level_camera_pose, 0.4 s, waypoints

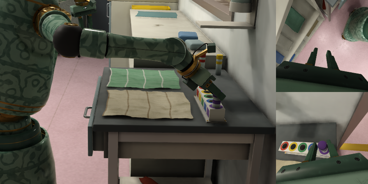R 255 392 1176, 71 67 22, 29 0 -96, 34. L -232 337 1914, 15 99 8, -87 17 -47, 30. Base. Camera 1258, 1 32 95, 100 -3 0
R564598544571567522529500404034 L442584728515599508413517453030 B500500500

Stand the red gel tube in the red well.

R560587552
